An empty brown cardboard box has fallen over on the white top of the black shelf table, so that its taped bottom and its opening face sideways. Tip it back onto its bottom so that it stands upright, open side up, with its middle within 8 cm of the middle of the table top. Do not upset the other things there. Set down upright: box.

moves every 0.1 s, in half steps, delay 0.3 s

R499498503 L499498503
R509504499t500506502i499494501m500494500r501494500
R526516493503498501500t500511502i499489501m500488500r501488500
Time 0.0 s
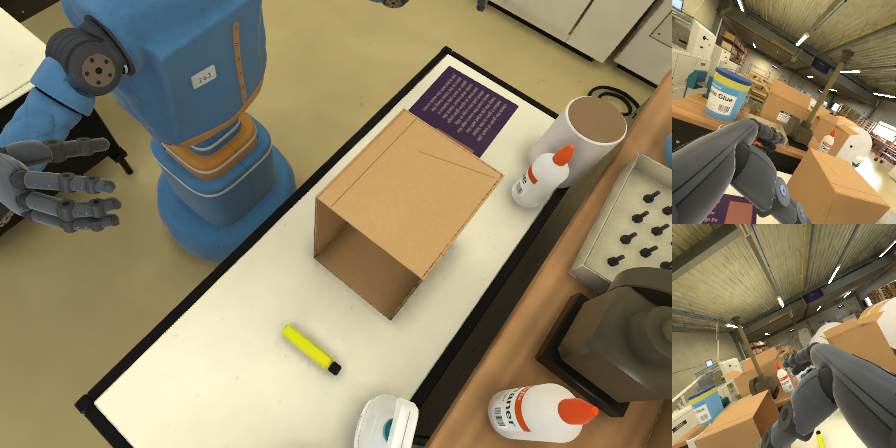C565 R436615322591528532541463416096t517487622i529606624m506607625r482607621e350681342 L557620424464541416411510543096t517513622i529394624m506393625r482393621e548676502

R550530486505496504500t500511501i499489501m500488500r501488500
R569542479506496506500t500512500i499488500m500488500r501489500
R581546479504496507500t500510500i499488500m500488500r501488500
R585548482502494508500t500511500i499489500m500488500r501488500
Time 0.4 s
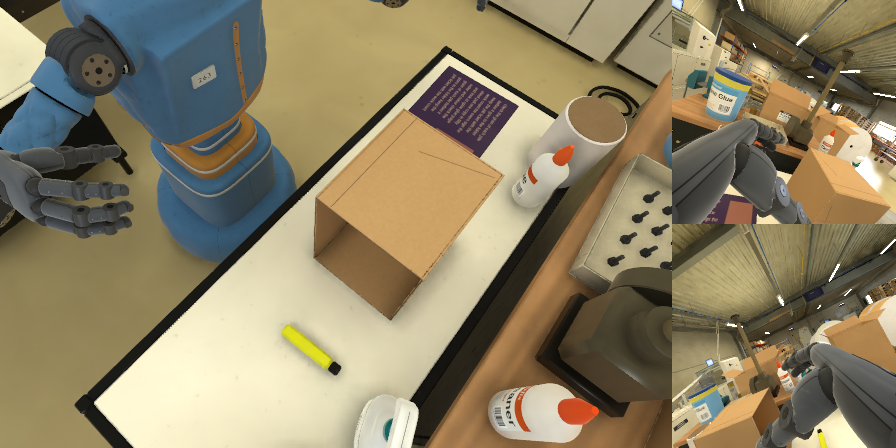C565 R442619320590528534543466416083t517497624i528596625m506597625r483596621e350680341 L557620424464541416411510543096t517513622i529394624m506393625r482393621e548676502

R573540486502494508500t500506500i500498500m500499500r501494500e484418493
R550528491501498506500t500517499i500493500m500497500r500496500e488426496
R532520495500500504500t500503500i500497500m500497500r500498500e507466491
R529520494500498504500t500505500i500495500m500496500e527510484
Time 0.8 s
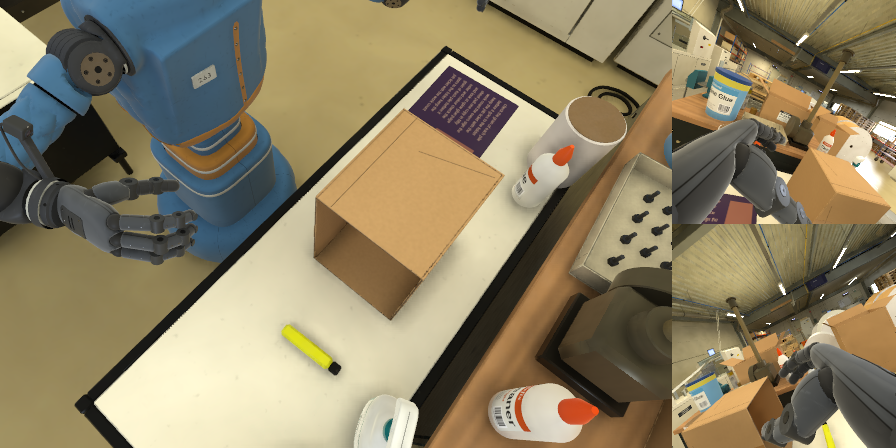C565 R460629316586533539549471418059t517508624i527584625m506585625r484584621e348668339 L558620424464541416410510543096t517513622i529394624m506393625r482393621e548676502

R532520495499498505500t500496500i500500499m500497500
R550528498498496508500i500501500
R572538499496494512500i500501500
R586546504491492517500
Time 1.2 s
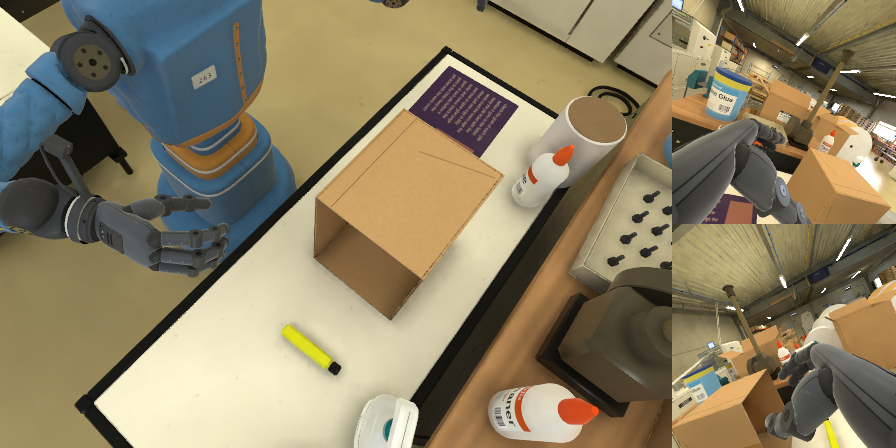C565 R467634314584536541551473419050t517515624i527580625m506582625r484582621e352667337 L558620424464541416410510543096t517513622i529394624m506393625r482393621e548677502

R586550511489492521500
R570542516488494519500
R549530515488494514500
R525516511492496510500
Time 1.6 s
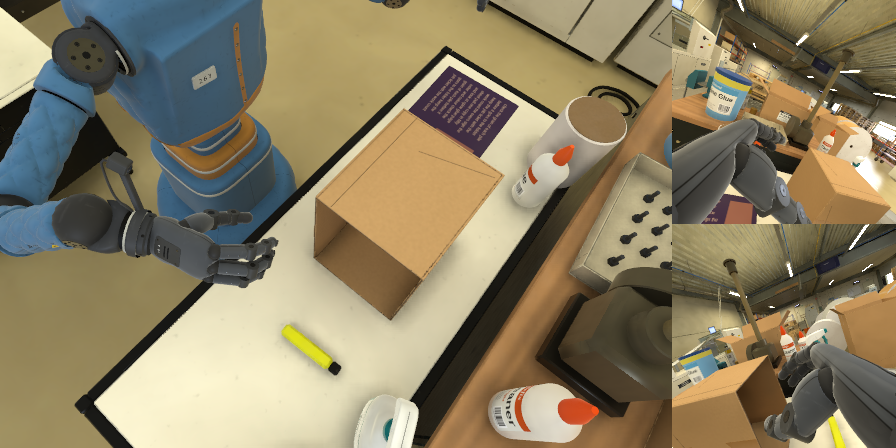C565 R485645314576548543559475423052t517512624i527581625m506582625r484582621e372675331 L558620424464541416410510543096t517513622i529394624m506393625r482393621e548676502

hold
hold
hold
hold
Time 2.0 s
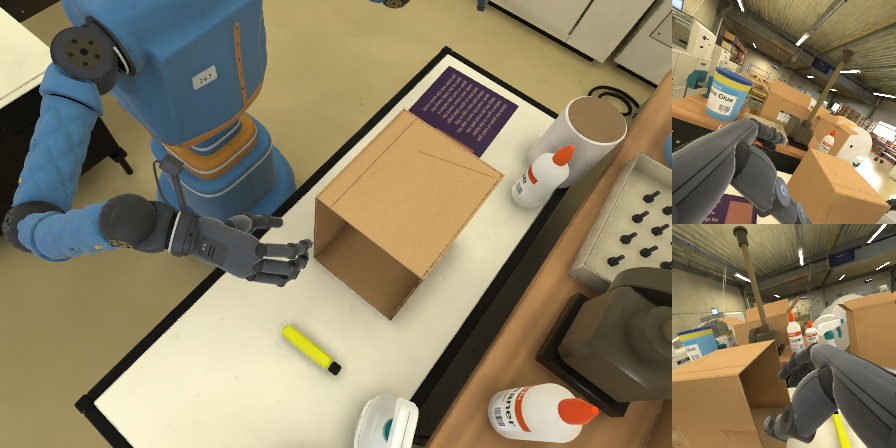C565 R492650316571557542563476426052t517512624i527581625m506582625r484582621e380675329 L558620424464541416410510543096t517513622i529394624m506393625r482393621e548676502

hold
R497494502
hold
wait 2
R510510513t500504500i500496500m500496500r500496500
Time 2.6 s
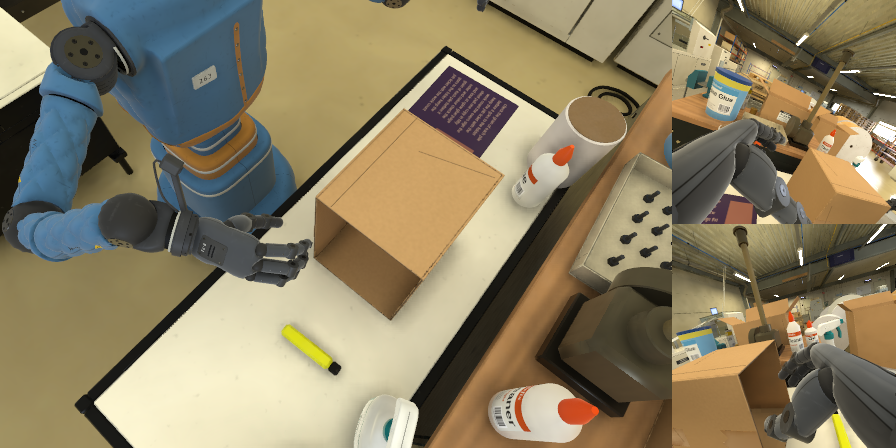C565 R491650316571556542563476426052t517512624i527581625m506582625r484582621e380675329 L558620424464541416411510543096t517513622i529394624m506393625r482393621e548677502

R523522526t500510500i499491500m500490500r501491500
R536536541t500504500i500498500m500499500r501494500
R545546552500498500500t501515498i499492499m500496499r501494500
R548552557t500501500i500497500m500496500
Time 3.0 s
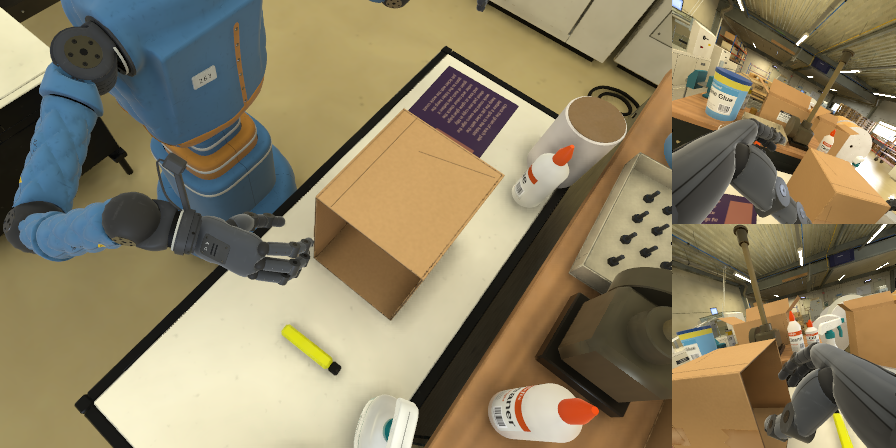C565 R494652319571556542563476426046t517516624i526577625m506578625r485578621e381677330 L558620424464541416411510543096t517513622i529394624m506393625r482393621e548677502

R546550557t500503500i500495500m500495500r500496500
R536540548t499497500i500501500m500499500
R523528535t501512498i499493499m500498499
R511512519t500501500i500499500m500498500
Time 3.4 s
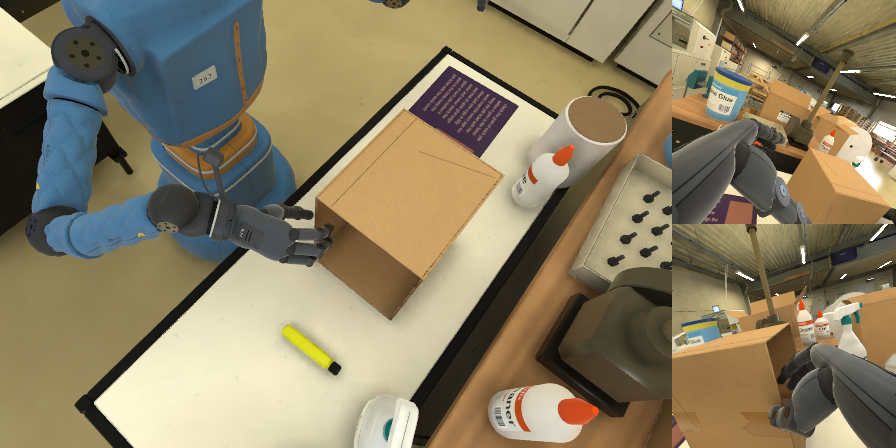C565 R504664330570557543564476427033t517523623i526572625m506573625r485572621e387683331 L558620424464541416411510543096t517513622i529394624m506393625r482393621e548676502

R502502508t500506499i500496499
Rt499494501i500503500
hold
Rt500499501i500500501m500497500r500497500
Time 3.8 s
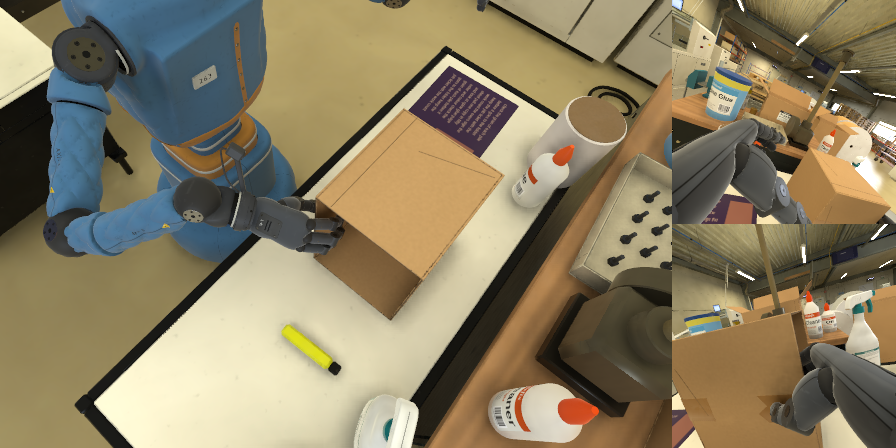C565 R508668335571556543564476427026t517527623i526569624m506571624r485571621e390686332 L558620424464541416411510543096t517513622i529394624m506393625r482393621e548676502

Rt500503501i500498501m500495500r500495500
Ri500497500m500495500r500494500
Rt500505500i500495500m500495500r500494500
Rt500505500i500495500m500495500r501494500
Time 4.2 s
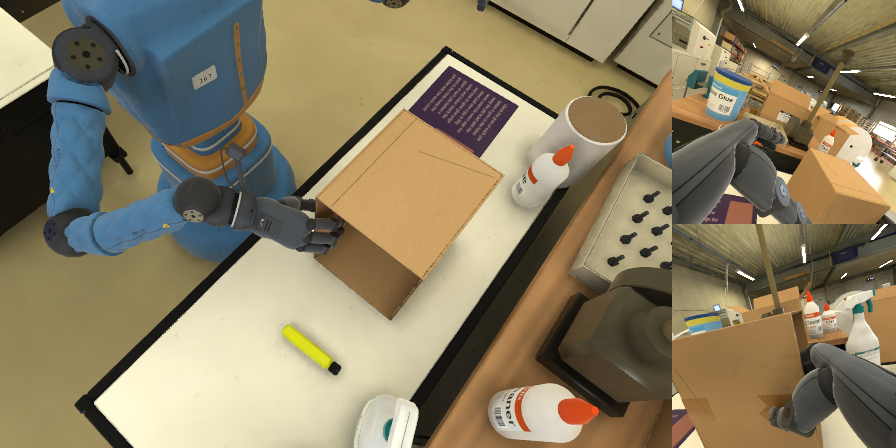C565 R508668335570556543564476427027t517525624i526569625m506568625r486568621e390686332 L558620424464541416411510543096t517513622i529394624m506393625r482393621e548676502

Rt500505500m500495500r501494500
Rt500505500i500495500m500495500r501494500
Rt500505500i500495500m500495500r501494500
Rt500505500i500495500m500495500r501494500
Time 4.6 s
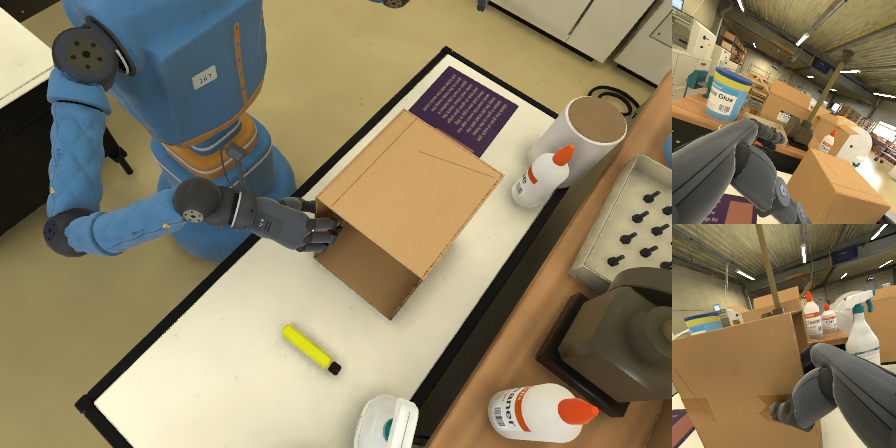C565 R508668335570556543564476427015t517531624i525564625m506562625r486561621e390686332 L558620424464541416410510543096t517513622i529394624m506393625r482393621e548677502

Rt500501500i499495500m500495500r501494500
Ri499495500m500495500
Ri499494500m500495500
Ri499494500
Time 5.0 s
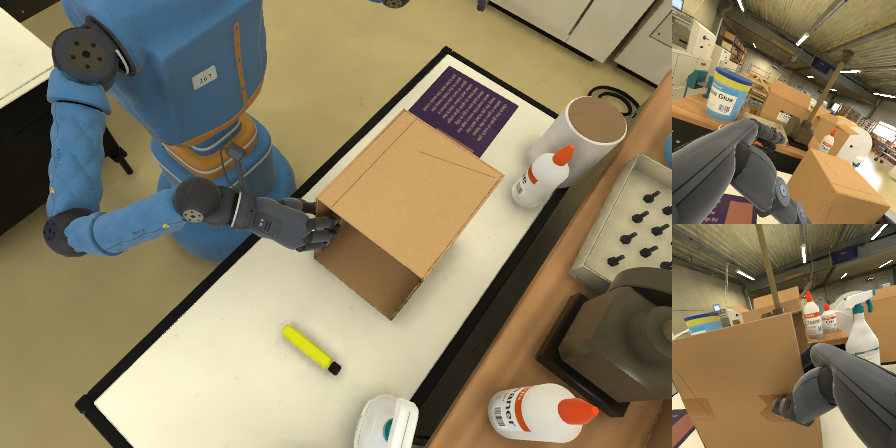C565 R508668335570557543564476427005t517535624i525558625m506556625r487554621e390686332 L558620424464541416411510543096t517513622i529394624m506393625r482393621e548677502

Rt501514496i500494497m500497498r500497499
Rt503527489i499489494m500495496r500496498
Rt505536483i499484491m500492495r500494497
hold
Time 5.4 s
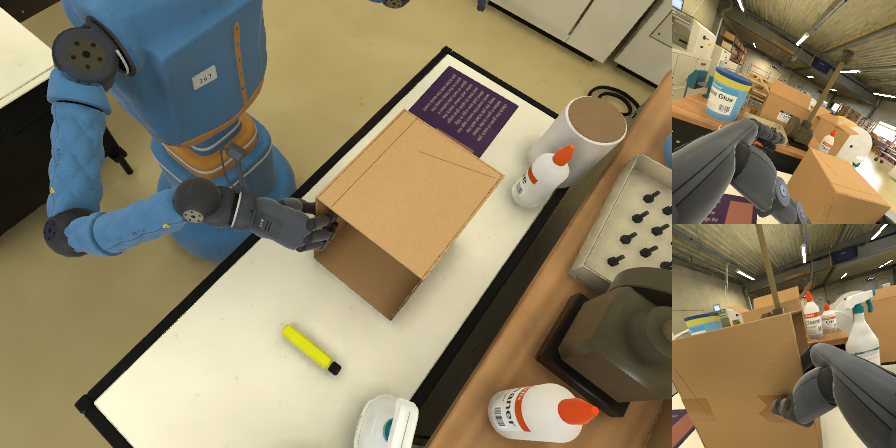C565 R508668335570557543564476427001t517534624i524553625m506552625r487551621e390686332 L558620424464541416411510543096t517513622i529394624m506393625r482393621e548676502

R498494501t505532484i499483491m500490495
R498482501496502500500
R499464503491502505500i499482491
R500442507486500508500
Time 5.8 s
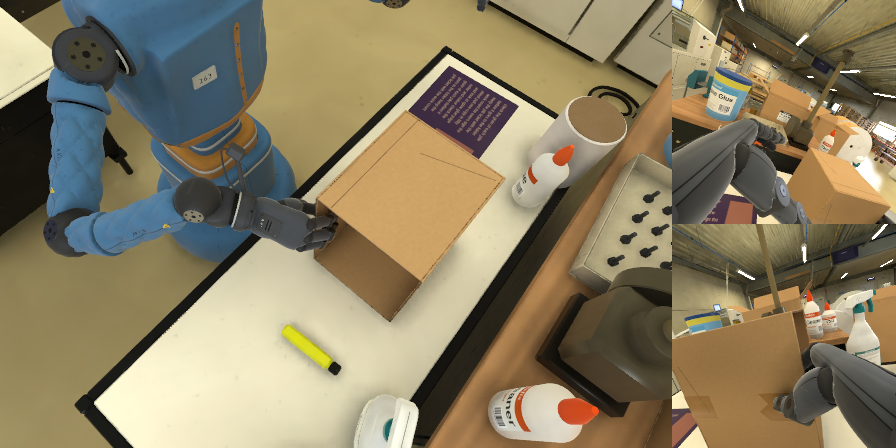C565 R508668335570557543564476427000t517538623i524554624m506552624r487551621e390686332 L558620424464541416411510543096t517513622i529394624m506393625r482393621e548676502

R502426511484500512500
R506416513478500518500e554430489
R507414515473500521500m500492496r500498499e560420492
R509424518471500522500e560424499
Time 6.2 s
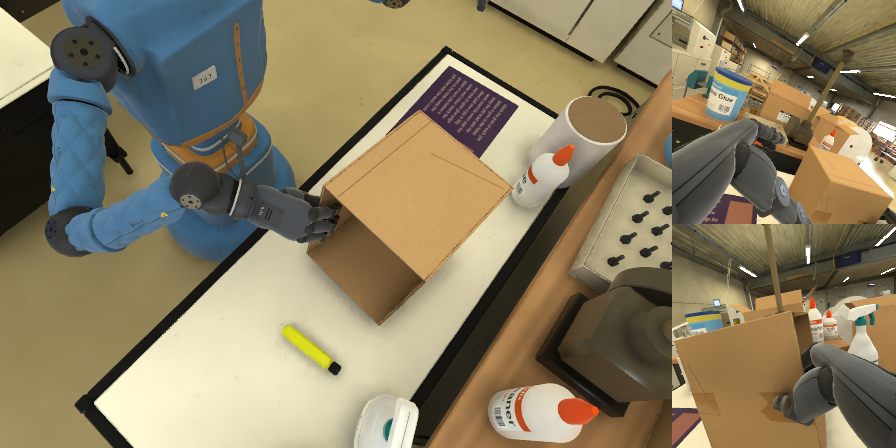C565 R508658335566565537565474429000t517539623i524555624m506551624r487548620e396679330 L558620424464541416411510543096t517513622i529394624m506393625r482393621e548676502

R510440520471502522500
R510452520470500520500i498479490
R510464520468500521500
R512472521470500520500
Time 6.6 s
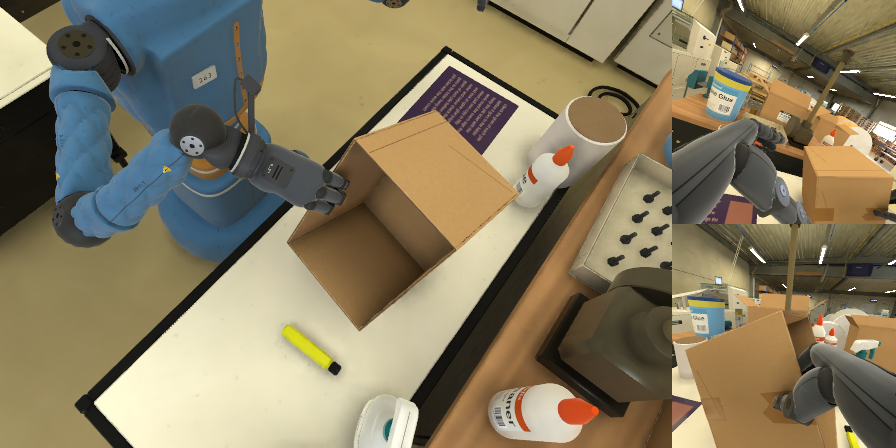C565 R510643338553582522570472434000t517539623i524555625m506551624r487548619e408662329 L558620424464541416411510543096t517513622i529394624m506393625r482393621e548676502

R513476522470500520500
R513482522471500522500
R513488522471500522500
R514496524471500522500
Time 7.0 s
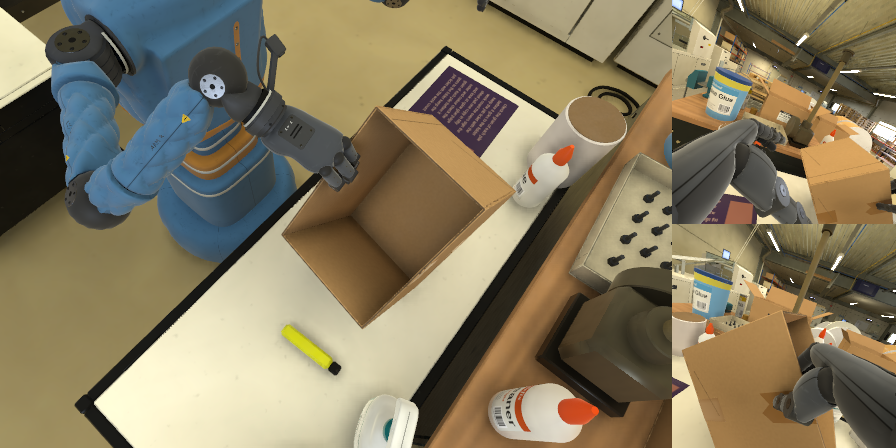C565 R513638342538593502575471441000t517539623i524555625m506551624r487548620e418650333 L558620424464541416410510543096t517513622i529394624m506393625r482393621e548676502

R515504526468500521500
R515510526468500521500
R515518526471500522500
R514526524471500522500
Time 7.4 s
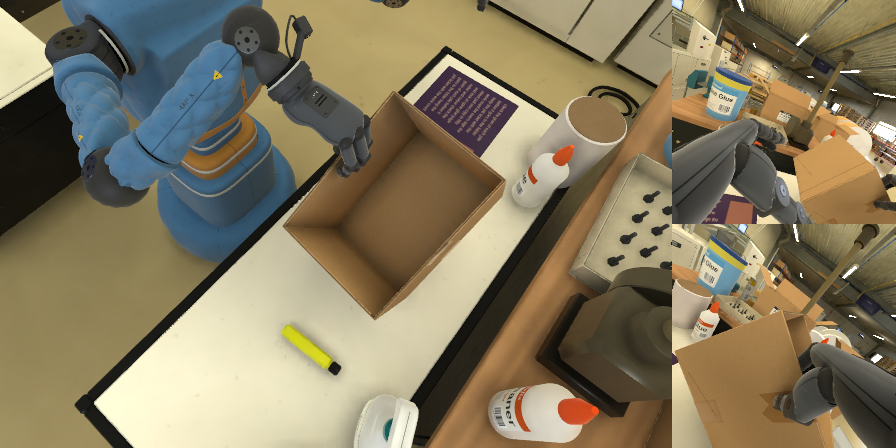C565 R516638346520596481581473448000t517539623i524555624m506552624r487549620e427641338 L558620424464541416410510543096t517513622i529394624m506393625r482393621e548676502

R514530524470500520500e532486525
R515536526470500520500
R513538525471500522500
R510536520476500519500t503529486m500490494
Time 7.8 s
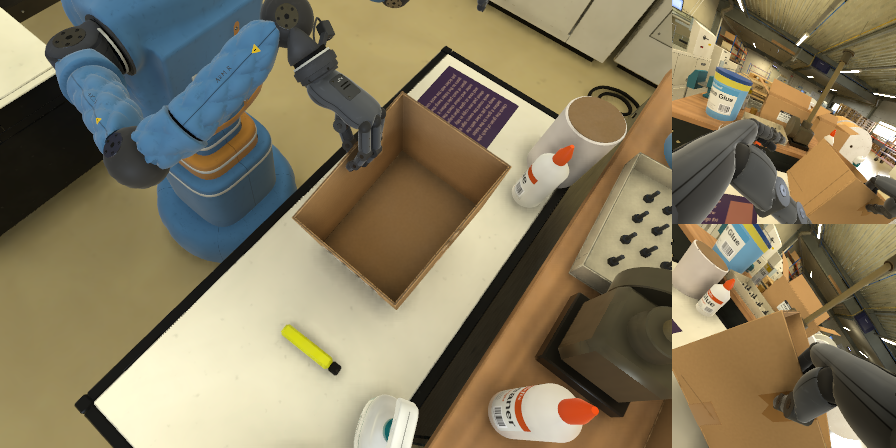C565 R519644350504592460585476453000t517539623i524554624m506552624r487551621e435637344 L558620424464541416410510543096t517513622i529394624m506393625r482393621e548676502

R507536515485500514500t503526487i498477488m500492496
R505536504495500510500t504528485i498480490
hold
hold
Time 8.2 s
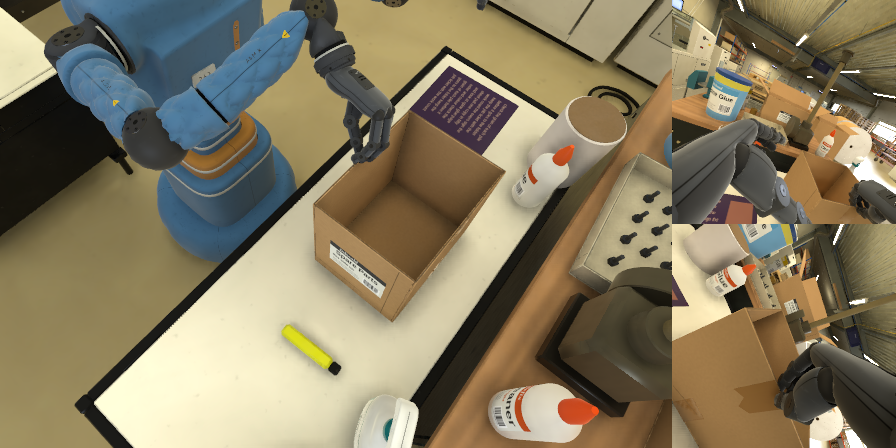C565 R521647355493582443588478457000t517541622i524556625m506552622r487547619e441635350 L557619425464541416411511543096t517513622i529394624m506393625r482393621e548676502

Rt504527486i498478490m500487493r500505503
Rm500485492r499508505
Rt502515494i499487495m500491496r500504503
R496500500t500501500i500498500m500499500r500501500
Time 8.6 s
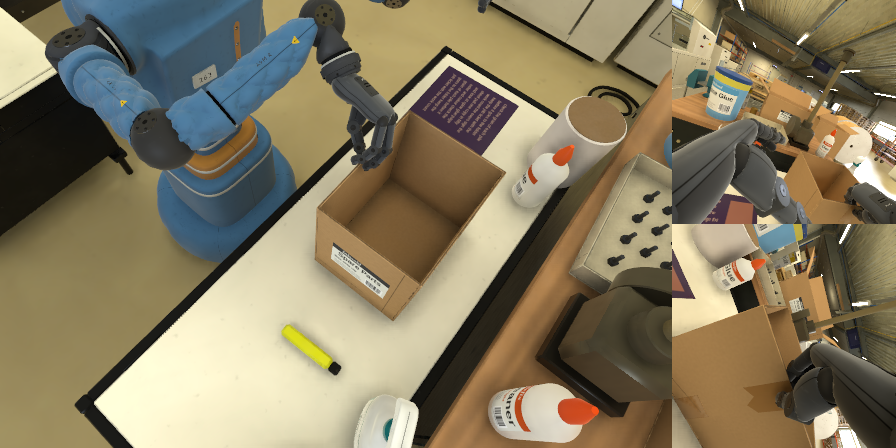C565 R522651354490582443588480457000t517544621i524558625m506557626r488541615e442636350 L558620424464541416411510543096t517513622i529394624m506393625r482393621e548677502

Rt500499500i500501500m500501500
R496498500t500498500r500502500
R495496499t500498499i500501499m500501499r500503500
R495492499t500497500i500502499m500502499r500504500
R496486500t500490501i501507499m500508498r499514503
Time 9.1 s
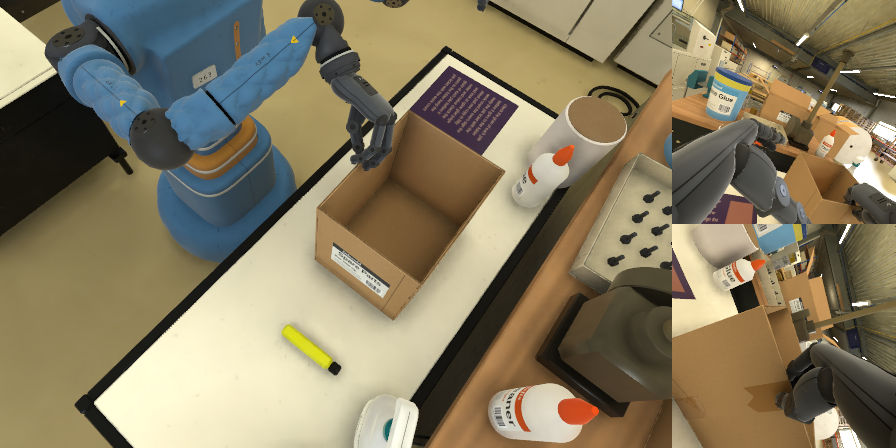C565 R522651355490582443588481457000t517543621i525560626m506559627r488541615e442636350 L558620424464541416411510543096t517513622i529394624m506393625r482393621e548676502

R497482499t500483502i501513499m500513498r498524505
R497476499t500479502i501515500m500516499r498527505e502482508
R497464499t500478502i501516500m500515500r498525503e496468509
R495448499501498497500t500479501i501515500m500516500r498521502e491460508
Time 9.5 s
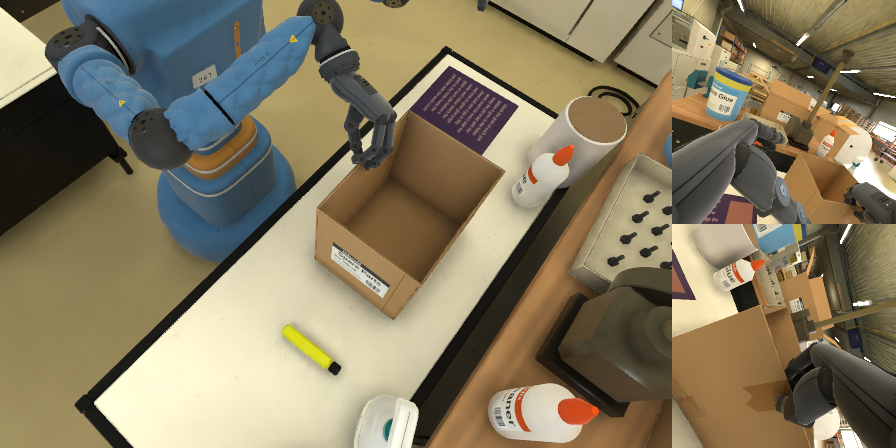C565 R522649354490582444588481457011t517537622i525564625m506563625r487550616e442635350 L558620424464541416411510543096t517513622i529394624m506393625r482393621e548676502

R491430496502496492500t500485500i501512500m500513500r499515501e484462505
R484426493502494485500t500491500r499511500
R481436488504490476500
R476446484506488471500
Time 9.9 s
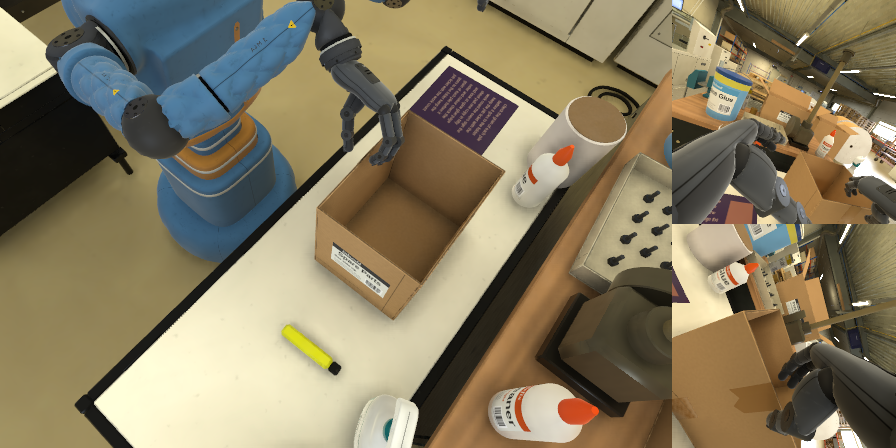C565 R522641354492582444588480458056t517511624i527584625m506583625r484580621e439627352 L558620424464541416411510543096t517513622i529394624m506393625r482393621e548676502

R471452483506488471500
R466454478506488471500r500501500
R461458474506488471500
R454466470506488471500
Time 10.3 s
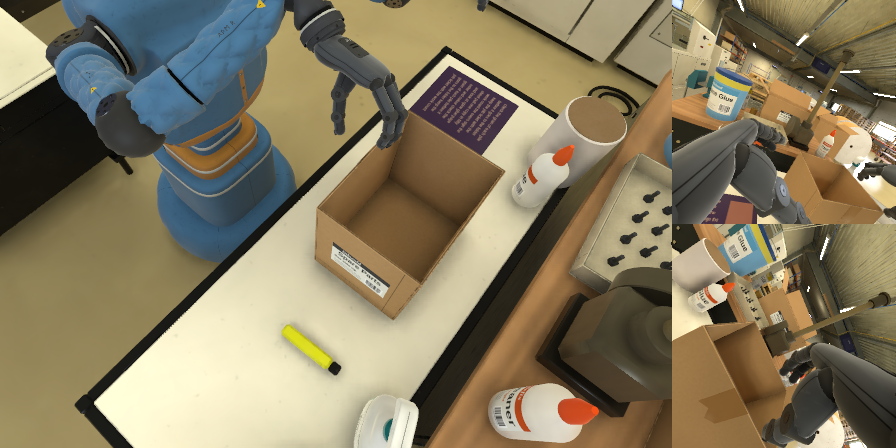C565 R518628352511584447586466463067t516505624i527589625m506589625r484588621e431627345 L558620424464541416411510543096t517513622i529394624m506393625r482393621e548676502

R446474465506488471500
R446478465505490474500
R454486470504492479500
R470492481503494486500
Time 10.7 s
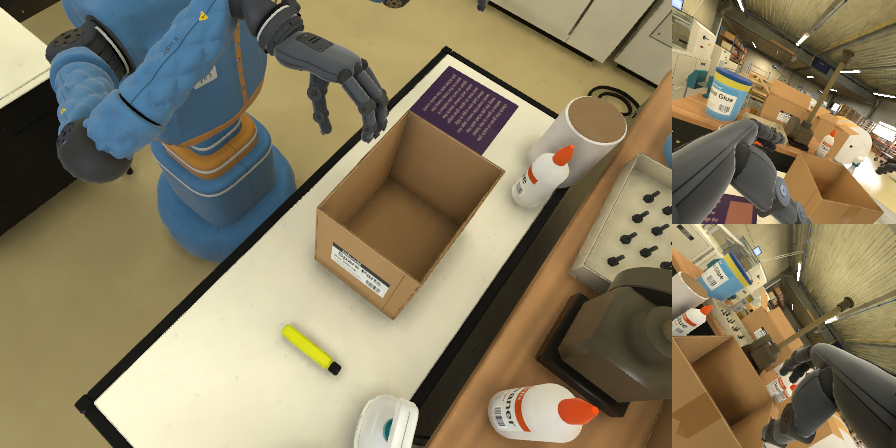C565 R511619346534581453580448469067t516505624i527589625m506589625r484589621e416633336 L558620424464541416411510543096t517513622i529394624m506393625r482393621e548676502

R486496492501498495500
hold
hold
hold
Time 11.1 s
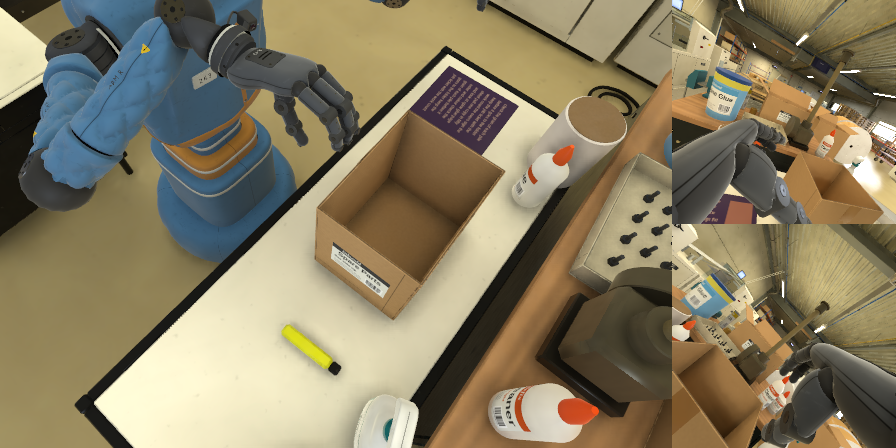C565 R503617340548577457574438472067t516505624i527589625m506589625r484589621e407638331 L558620424464541416411510543096t517513622i529394624m506393625r482393621e548676502

hold
hold
hold
hold
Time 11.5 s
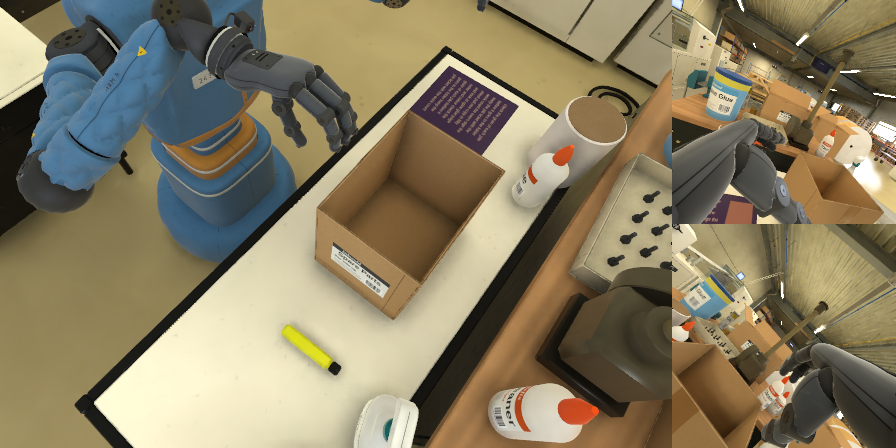C565 R503617340547577457574439472067t516505624i527589625m506589625r484589621e407638331 L558620424464541416411510543096t517513622i529394624m506393625r482393621e548676502

hold
hold
hold
hold
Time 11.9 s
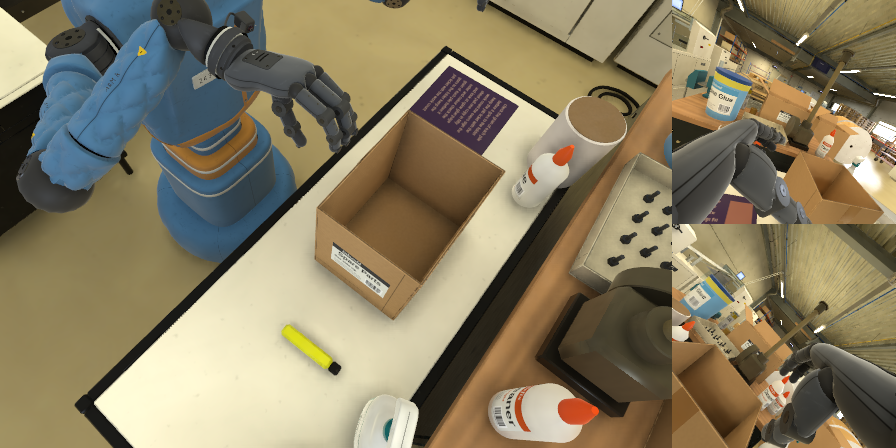C565 R503617340547577457574439472067t516505624i527589625m506589625r484589621e407638331 L558620424464541416411510543096t517513622i529394624m506393625r482393621e548676502

hold
hold
hold
hold
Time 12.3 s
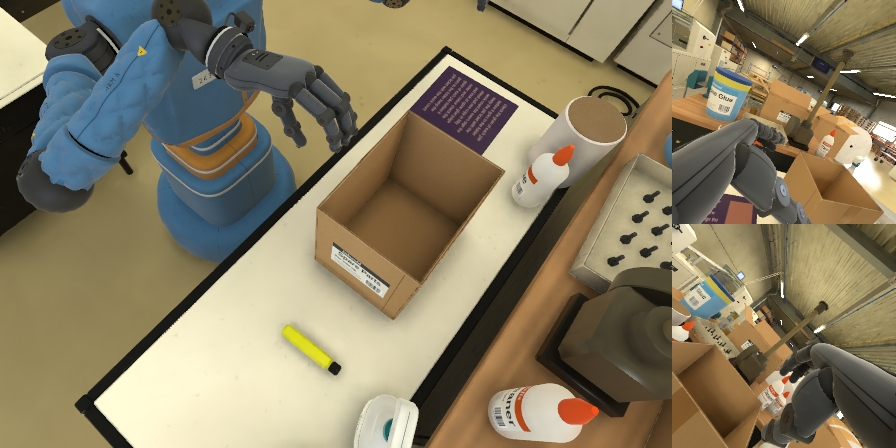C565 R503617340547577457574439472067t516505624i527589625m506589625r484589621e407638331 L558620424464541416411510543096t517513622i529394623m506393625r482393621e548676502

done
